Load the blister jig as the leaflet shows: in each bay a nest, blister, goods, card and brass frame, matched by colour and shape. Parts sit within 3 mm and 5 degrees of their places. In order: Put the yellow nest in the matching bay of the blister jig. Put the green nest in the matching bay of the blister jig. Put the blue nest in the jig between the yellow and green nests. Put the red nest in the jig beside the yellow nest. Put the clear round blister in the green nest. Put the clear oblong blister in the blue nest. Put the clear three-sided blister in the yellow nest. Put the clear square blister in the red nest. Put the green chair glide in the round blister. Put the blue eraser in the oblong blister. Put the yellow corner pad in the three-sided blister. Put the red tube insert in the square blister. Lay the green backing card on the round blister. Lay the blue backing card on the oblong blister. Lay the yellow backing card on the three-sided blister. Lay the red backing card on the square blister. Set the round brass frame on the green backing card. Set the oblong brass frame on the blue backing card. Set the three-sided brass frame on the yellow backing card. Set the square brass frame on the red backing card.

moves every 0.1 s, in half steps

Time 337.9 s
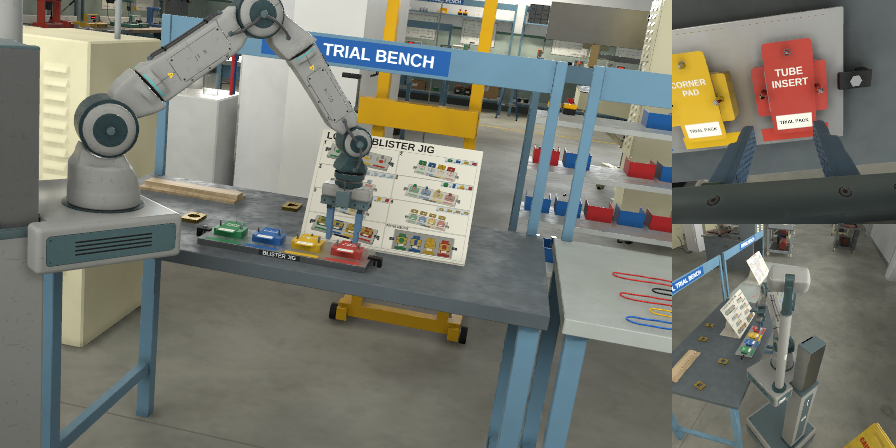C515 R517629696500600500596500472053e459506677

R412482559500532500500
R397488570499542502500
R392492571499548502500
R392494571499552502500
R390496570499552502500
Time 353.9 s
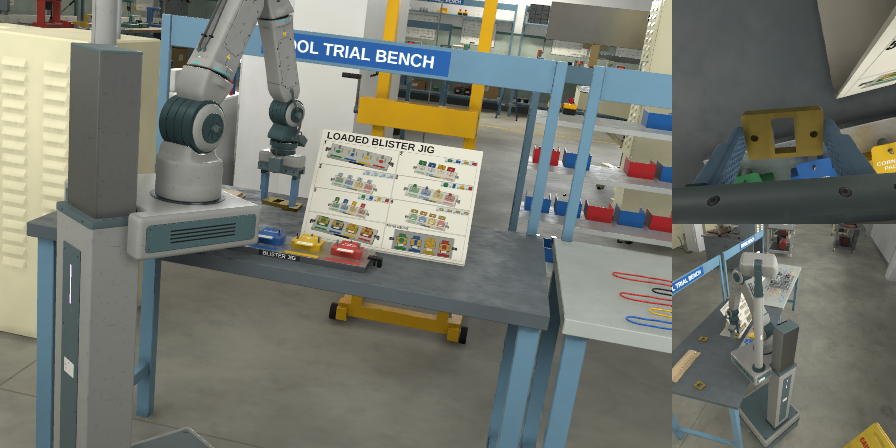C515 R479624741500600501593500463070e457484717

R564514415498474499500
R547522438498482499500
R527524463500490500500
R512516485
R504504495500498500500
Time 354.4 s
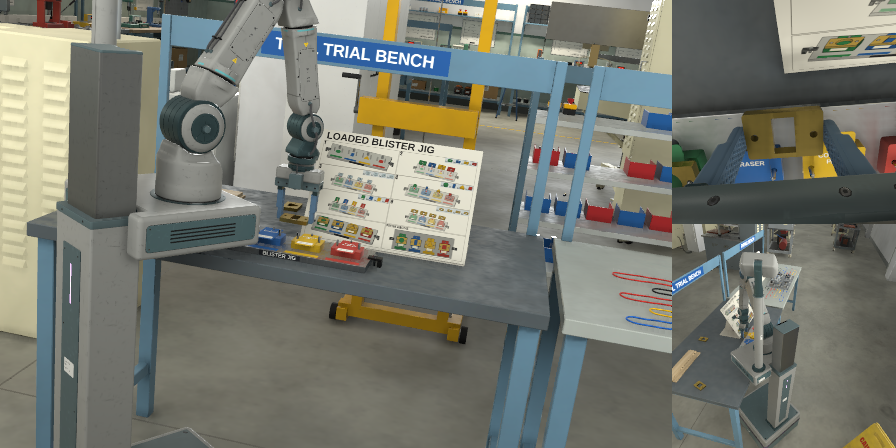C515 R490630727499600500597501477070e469487711

hold
hold
B499500500
B490500500
B475500500
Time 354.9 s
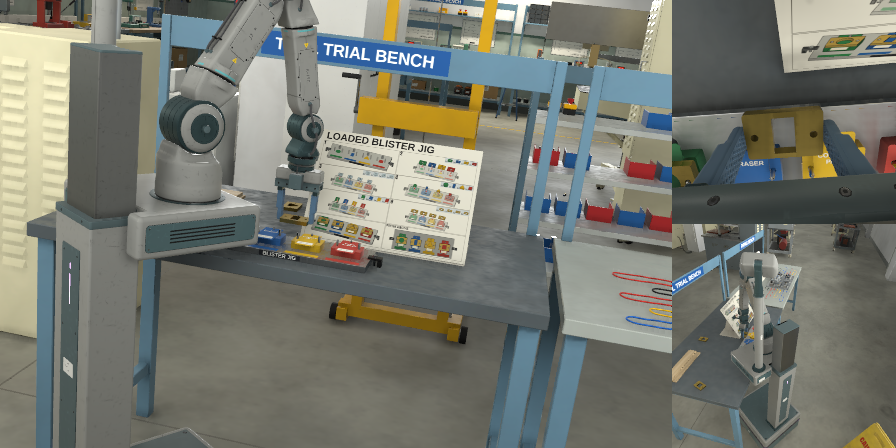C515 R489630726499600500597501477070e468487710

R497498497501500498500 B462500500
B457500500
B462500500
B476500500
hold
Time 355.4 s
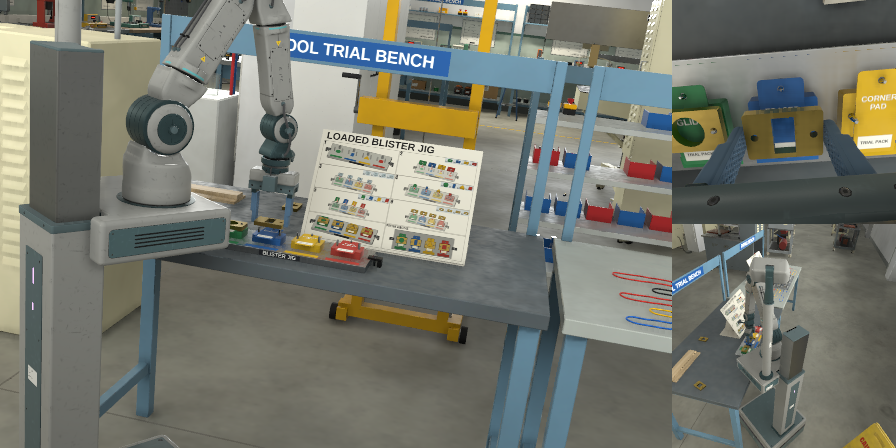C515 R474629713501600501597500477070e454487698

R503500503
hold
hold
hold
hold
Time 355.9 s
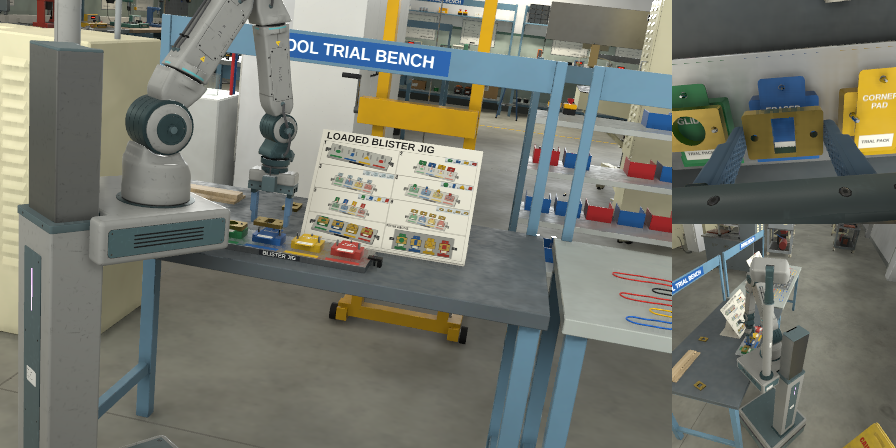C515 R475629713500600500597500477070e454487698

R502500501
R502502501
R502506501
R499508502
R500510500
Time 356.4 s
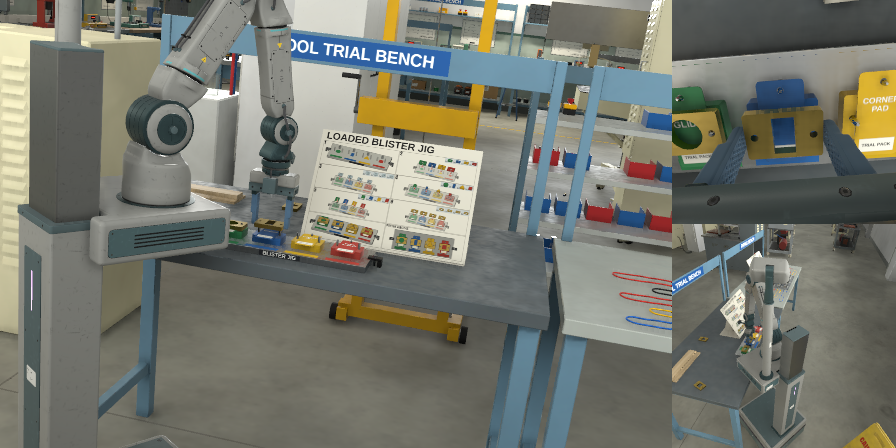C515 R475631714500600500597500477070e455487699

R500512500
R500514500
R500512500
R500510500
R500506500
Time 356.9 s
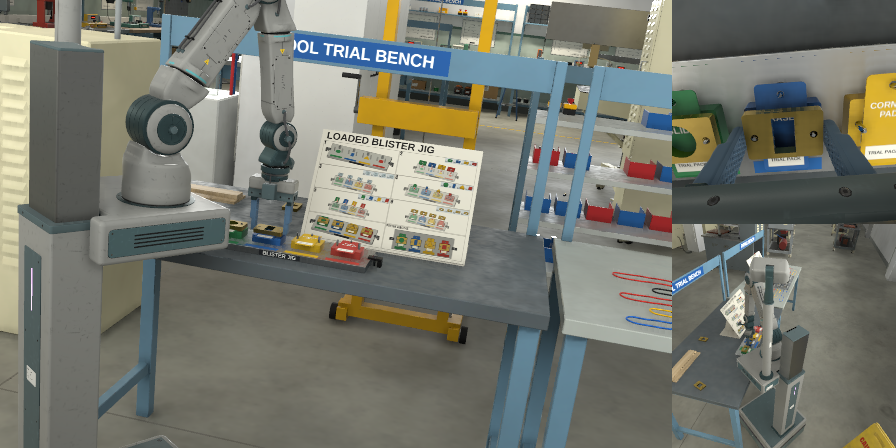C515 R475634714500600500597500477070e458490701

hold
hold
R500502500500500500510
R500502500500500500507
hold
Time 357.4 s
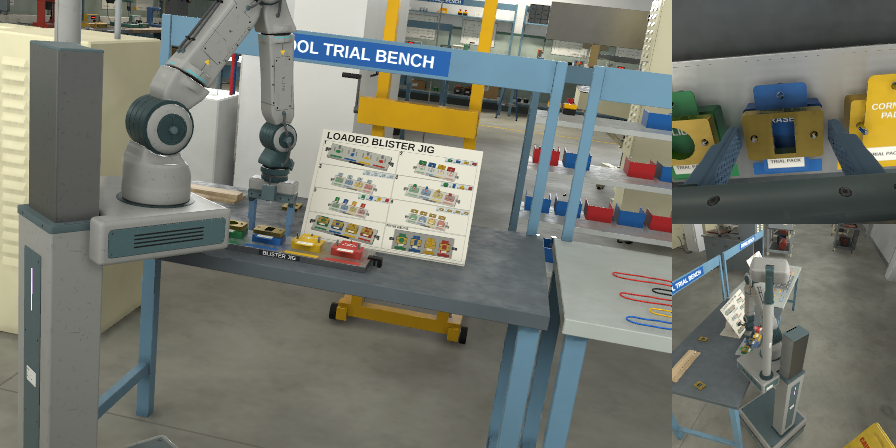C515 R475635714500600500597500477080e459490702

hold
hold
hold
R499476502
R499452508500502500500
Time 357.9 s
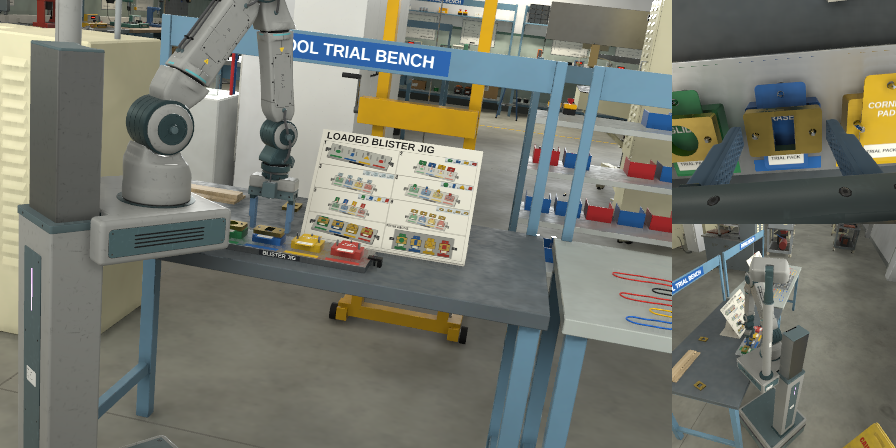C515 R475632714500600500597500477077e457489700

R491436535501508498500
R484434566500518500507
R477440596500532500500
R473450612500544500500
R472460622499552502500
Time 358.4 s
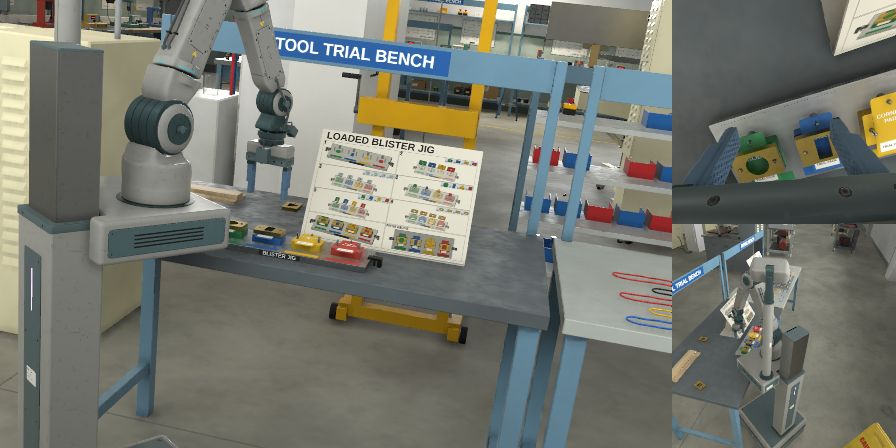C515 R470616736501600501587499452084e439482701

R475468625499554502500
R485476627500556500500
R495486628500556500500
R507498631500556500500
R520510629502556501500
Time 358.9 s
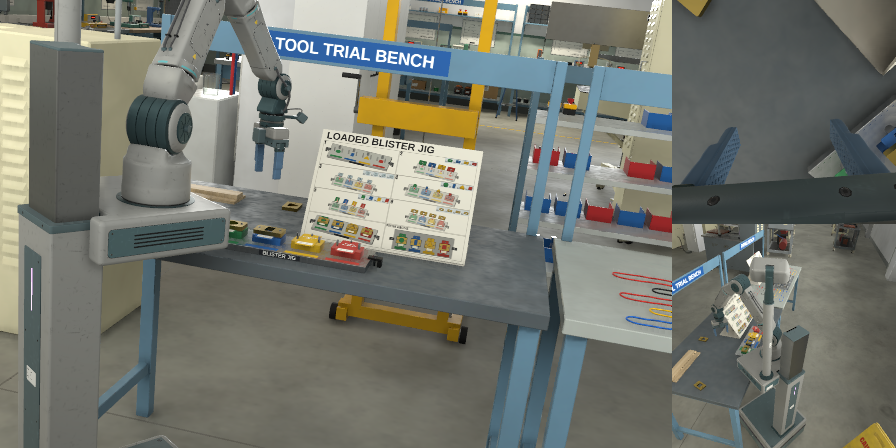C515 R468612771501600499552499414084e432489718

R530520625502556501500
R541528620502554501500
R548538616502554501500
R552546611500554500500
R551554602500552500500
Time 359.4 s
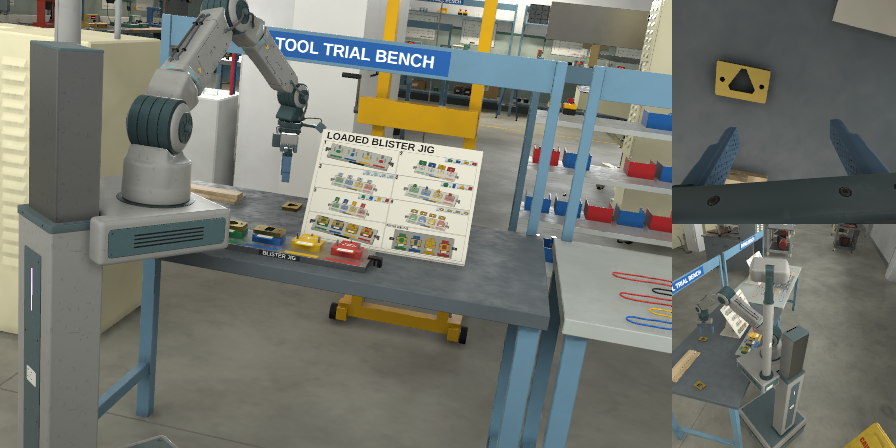C515 R480621803500600499504499400084e436511742

R544560587503546499500
R532558557503534499500
R519548530503520499500
R511528511503510499500
hold
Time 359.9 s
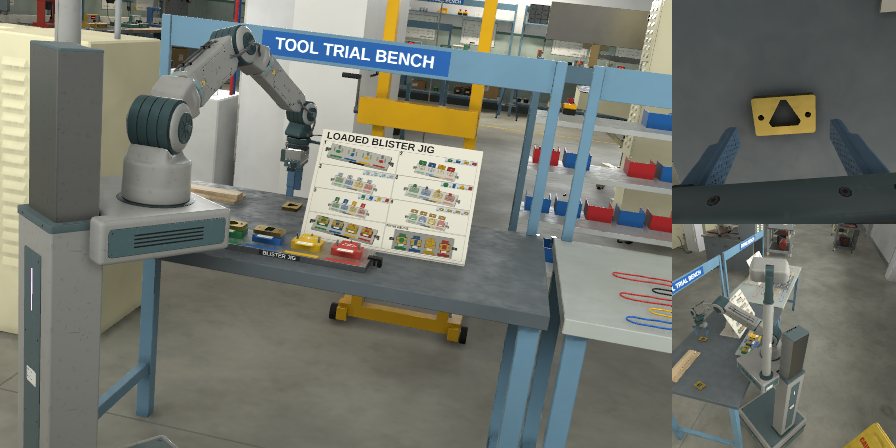C515 R485633814500600500481500402084e440530752

hold
hold
hold
hold
R500514500
R500530500
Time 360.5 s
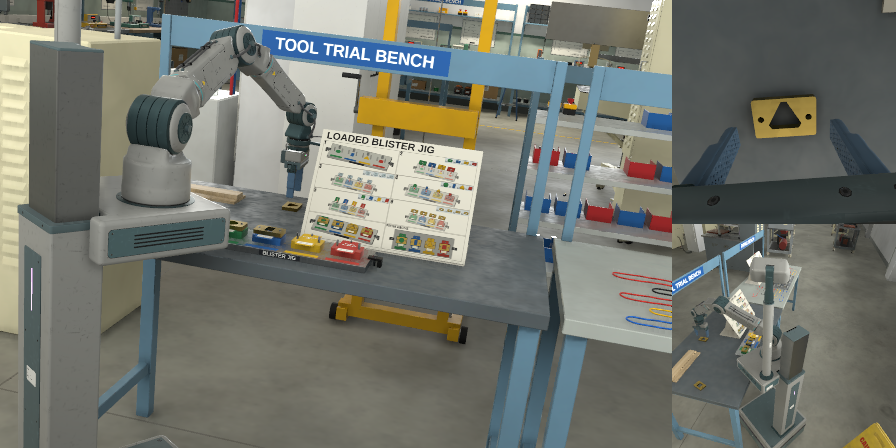C515 R485635814500600500481500402084e441531752

R500540500500502500500
R501540498
R501536498
R500528500
R500516500
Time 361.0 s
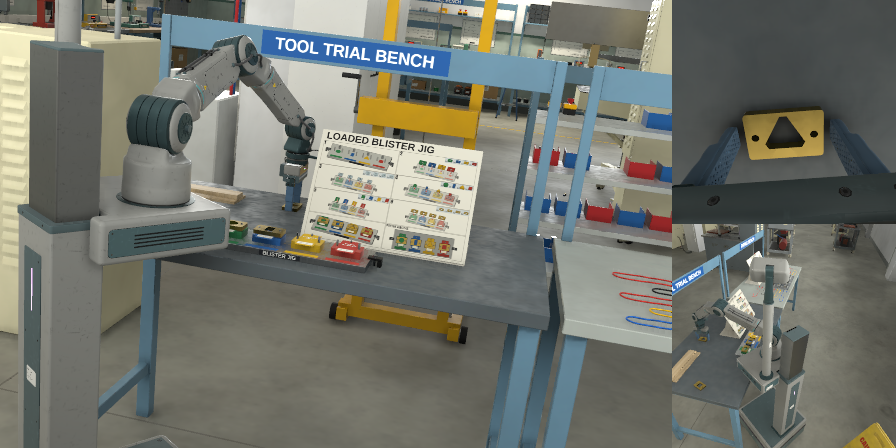C515 R485644814500600500480500402084e442537754

hold
hold
R498498499499500502476
hold
R500500500500500500500
hold
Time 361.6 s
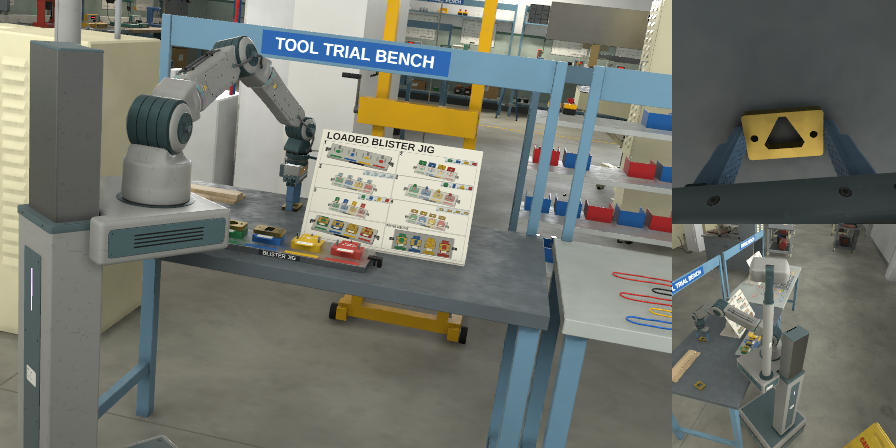C515 R485644814500600500480500402070e442537754

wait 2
R501496498
R501478498
R499454497
R497432480500494500500
R493422457500488500500
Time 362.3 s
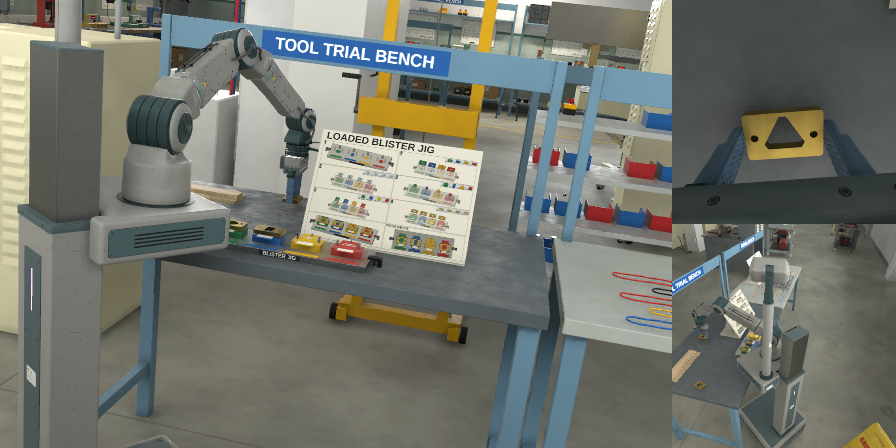C515 R485636812500600500482500402070e441530752

R487422427500478500500
R480428401500466500500e476394438
R478436387500456500500e482396427
R480444383498450499500
R483452380498446499500
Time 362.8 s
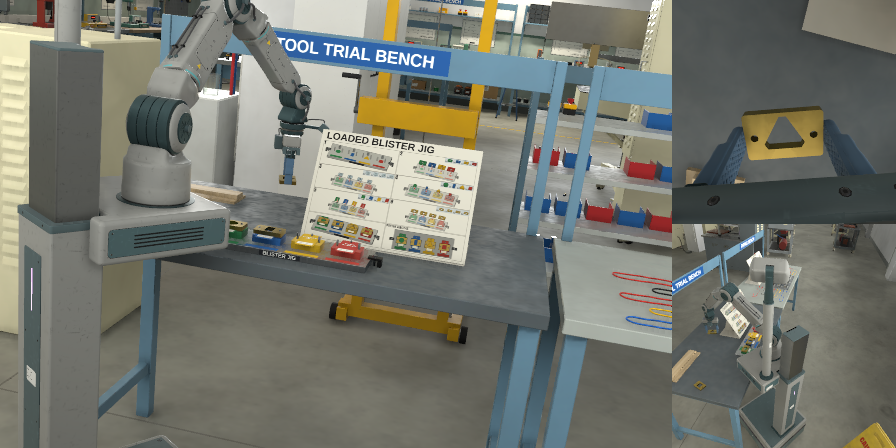C515 R480618787501600501515501401070e437503734

R489460376497446501500
R498468373499446502500
R509478373500448500500
R520492373500448500500
R528502374498446499500
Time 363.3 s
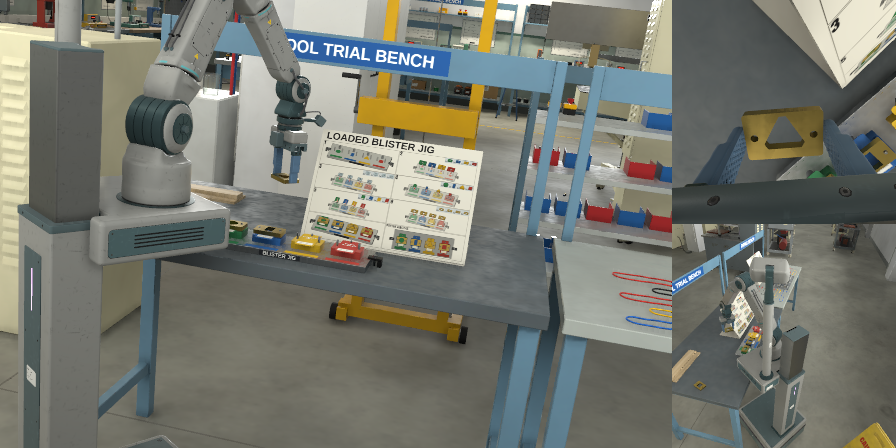C515 R481611753500600501560501420070e439487711

R539512378498446499500
R546522383500448500500
R551532387499448502500
R552538389498450499500
R549546399498456499500
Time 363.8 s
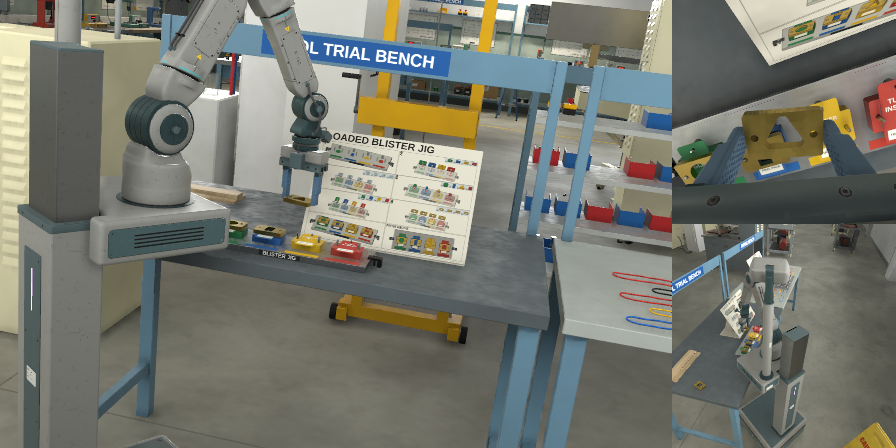C515 R493618722500600500591500458070e451485697

R541552413500464500500
R528552442500476500500
R515544471501486498500
R505524491
R501506498
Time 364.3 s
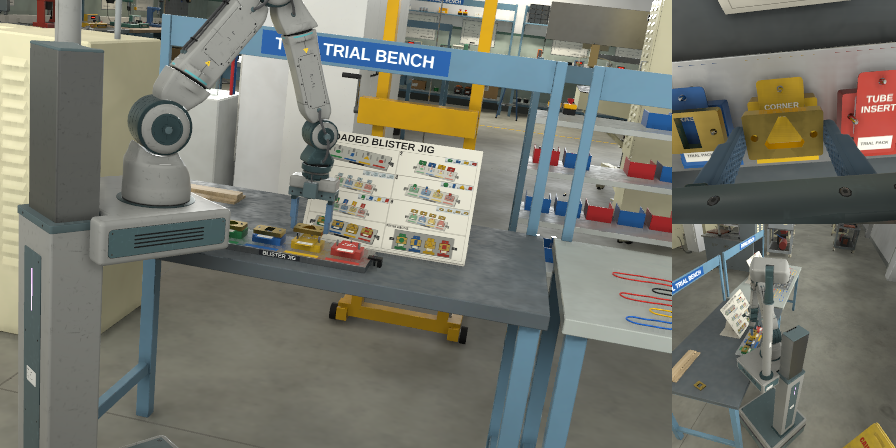C515 R499630708500600500597500477070e465491693

R500498500500500500500
hold
hold
hold
R498500499
R498502499
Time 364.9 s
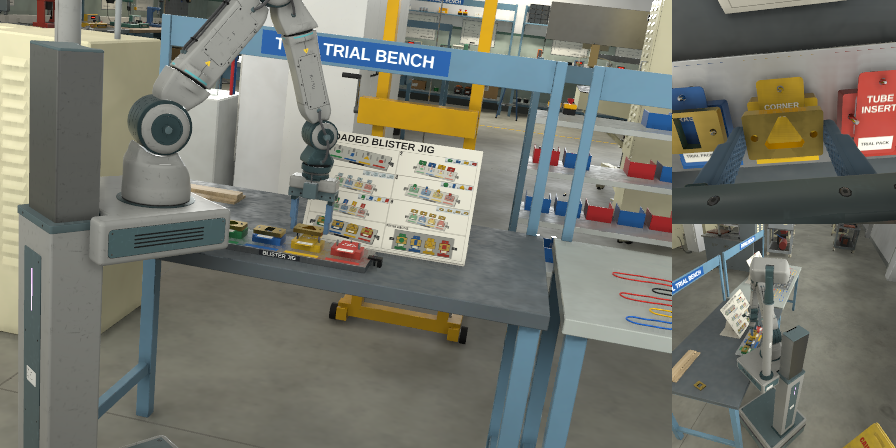C515 R499630708500600500597500477070e465491693

R498506499
R500510500
R500512500
R500512500
R500510500
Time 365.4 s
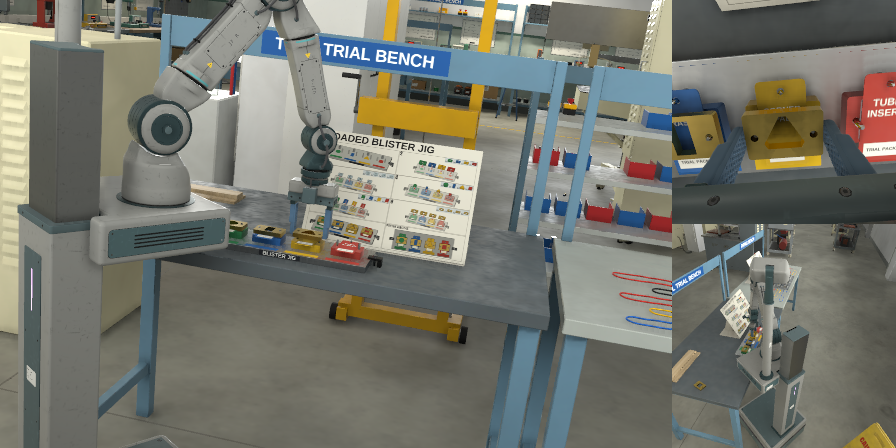C515 R499633708500600500597500477070e467493694

R500508500
R500506500
R500506500
hold
hold
hold
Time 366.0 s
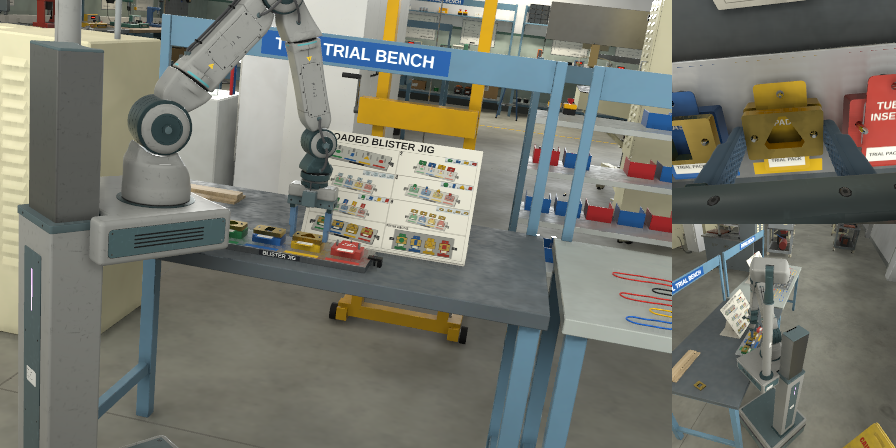C515 R499635708500600500597500477070e469494695

R500500500500500500510
R500500500500500500507
hold
hold
hold
hold
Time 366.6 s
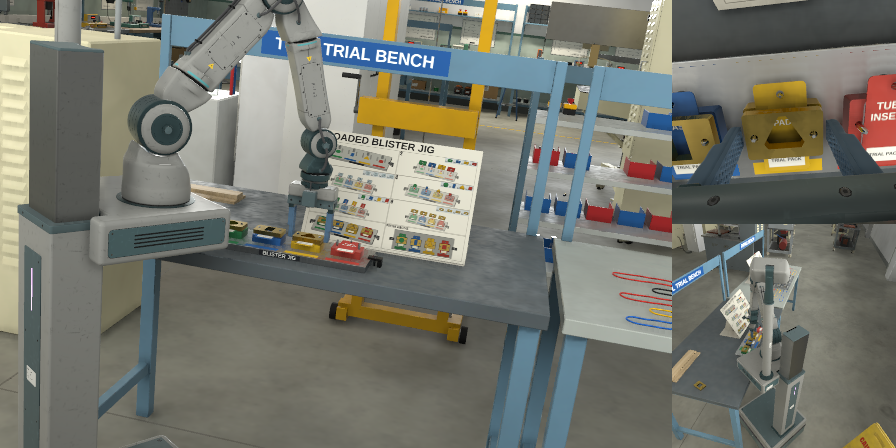C515 R499635708500600500597500477077e469494695

R497482501
R492464505500498500500
R468462518500496500500
R441474533500492500507
R413482551500484500500
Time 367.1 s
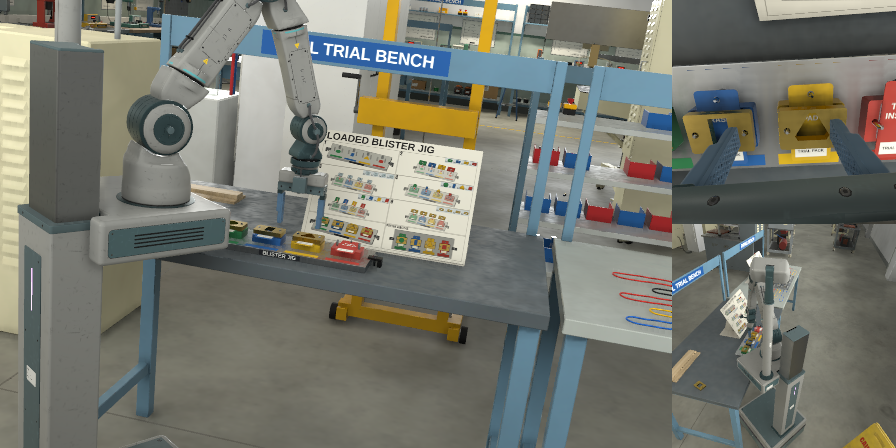C515 R490628713500600500598500481084e460489695

R394486561500478500500
R387490562500472500500
R386494564500468500500
R386496564499466502500
R386496564499466502500
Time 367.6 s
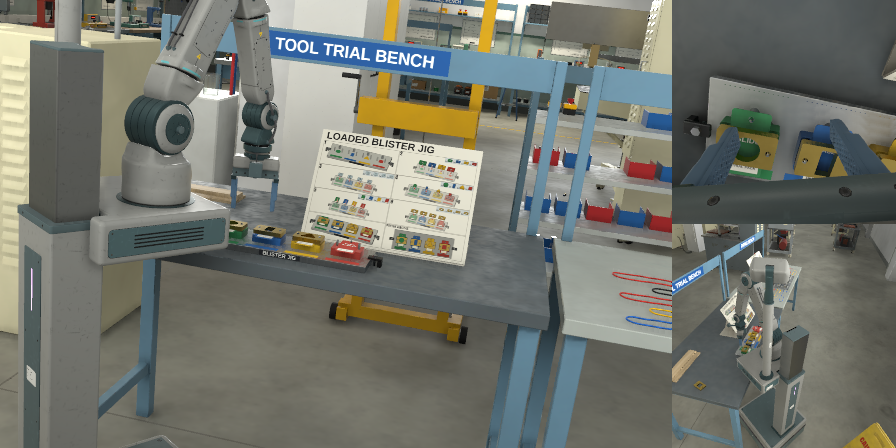C515 R460625731500600500600500509084e443485704

R386498564500466500500
R384500564500466500500
R384500564499466502500
R386500564501466503500e437506532
R386500564502466501500e437508532
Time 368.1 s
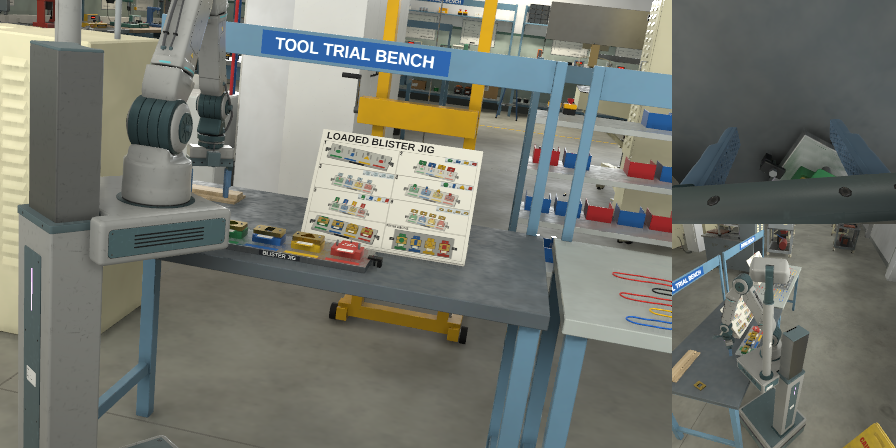C515 R429625748500600500592500540084e425485713

R386500564500466500500e441512531
R386500564500466500500e446516531
R386502564501466503500e448520532
R386504564501466503500e449524534
R386504564500466500500e450528537
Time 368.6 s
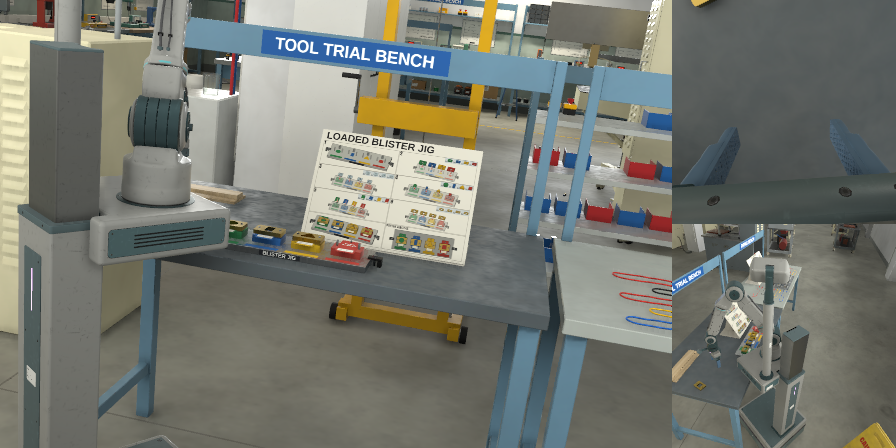C515 R398626765500600500574500567084e410490722

R386506564500466500500e452532537
R389510563500468500500e451538539
R394516561502472501500e451542539
R402520555502478501500e454544538
R428522539499486502500e463540531
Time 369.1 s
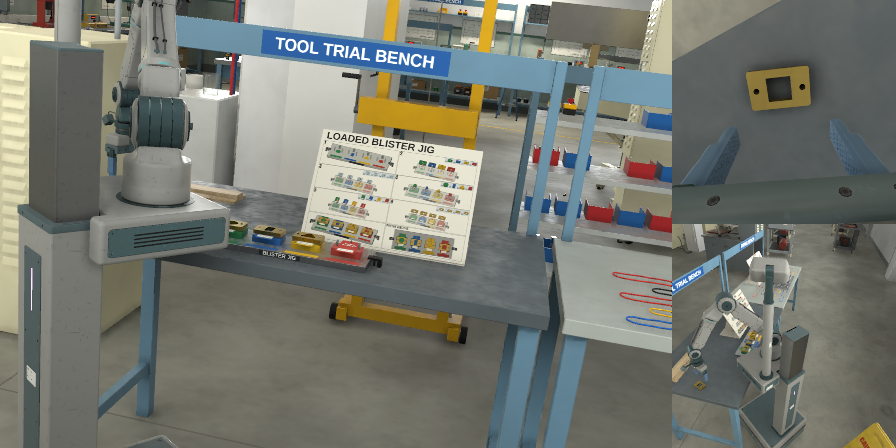C515 R370630781500600500555500584084e397501733

R457524524499492502500e476532523
R482516513502496501500e489518513
hold
hold
hold
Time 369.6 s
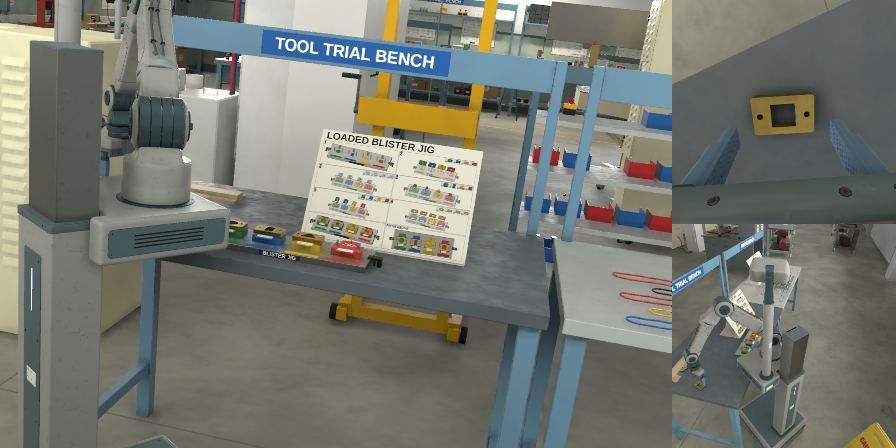C515 R366633784500600500552500585084e393505736

hold
R500500500
R500508500
R498522499
R498534499500502500500
R498542499
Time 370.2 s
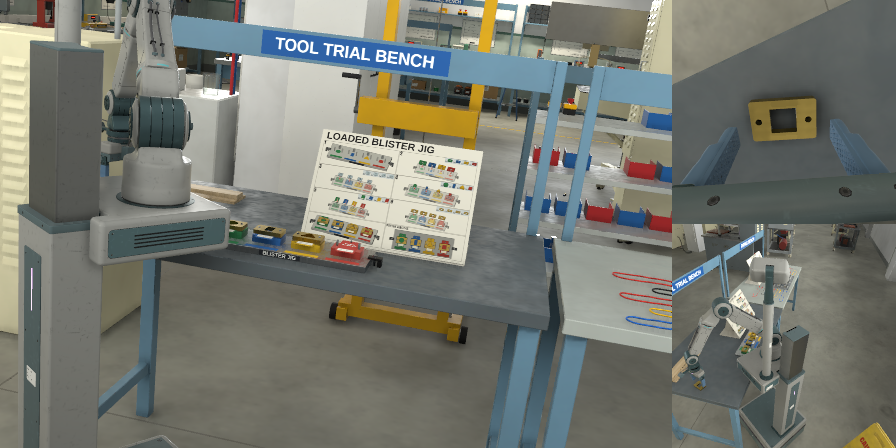C515 R366637784500600500553500585084e392507738

R500540500500502500500
R500532500
R500520500
R501510498
hold
